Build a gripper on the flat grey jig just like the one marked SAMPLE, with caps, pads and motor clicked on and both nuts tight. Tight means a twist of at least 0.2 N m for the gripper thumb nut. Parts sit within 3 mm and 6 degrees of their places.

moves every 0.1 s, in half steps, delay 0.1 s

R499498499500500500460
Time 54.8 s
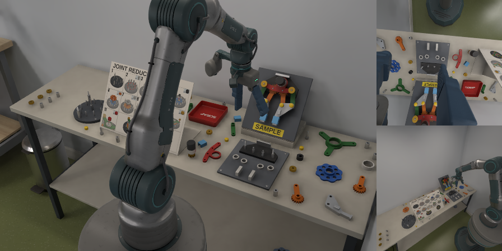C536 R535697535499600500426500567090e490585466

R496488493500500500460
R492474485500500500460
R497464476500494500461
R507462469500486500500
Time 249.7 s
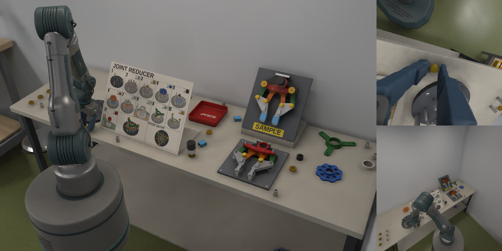C536 R370766612479597512416476549024e387621557

hold
R500504496
R500504496500502500489
hold
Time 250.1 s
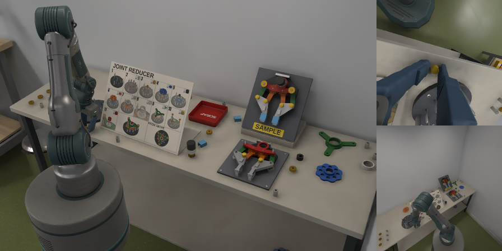C536 R371767612479597512416476549022e387621558

hold
R496502498501500502500
hold
hold
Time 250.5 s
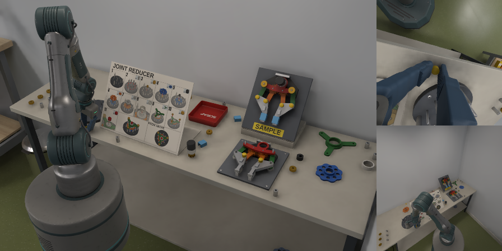C536 R371767612479597512416476549016e387621558

hold
hold
R499482498
R499460498
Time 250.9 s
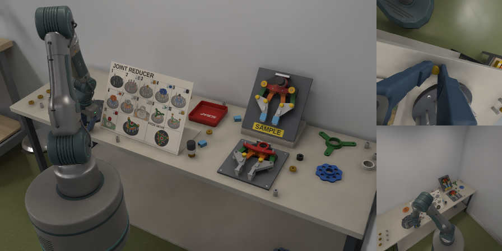C536 R370767612479597512416476549016e387621557

R501430497
R504408495500498500500
R513388490500496500500
R524378486500494500500
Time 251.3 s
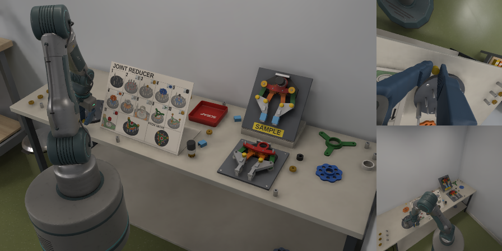C536 R370755612479597513416476549016e387616547

R540388477500488500500
R558412468497484499500
R577448458497478499500
R593476449498472501500
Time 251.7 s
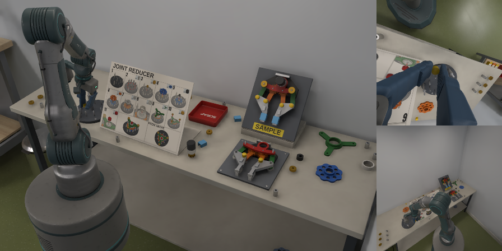C536 R378733608478597511413475542016e390611527

R608494438500468500500
R618498433499466498500
R625500430499464496500
R625500431497462497500
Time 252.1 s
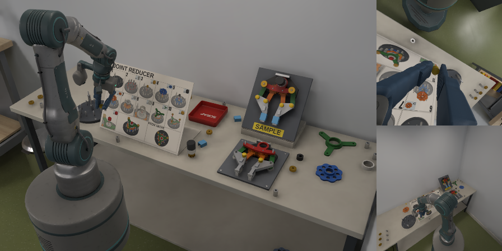C536 R399730597475596507406474523016e392611520

R626500432498462498500
R628500432498462498500
R630500435498464496500
R630502438496464496500
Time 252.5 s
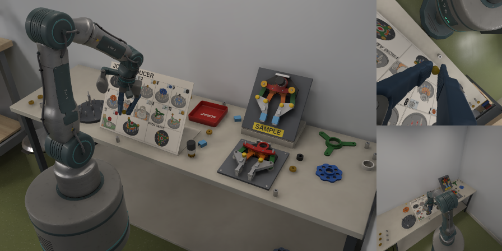C536 R424730584473596501404473497016e397611522

R630500441496462498500
R632500445496462497500
R633500448497462497500
R632500447498464499500
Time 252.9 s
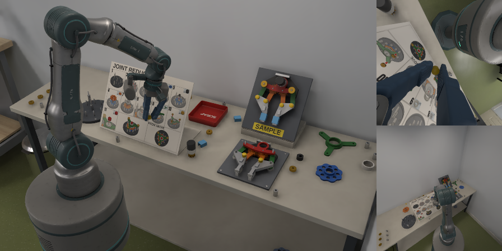C536 R451730572474596494408473473016e408613527

R633500451498464499500
R636500455499464497500
R636500458497462496500
R635500457497464498500
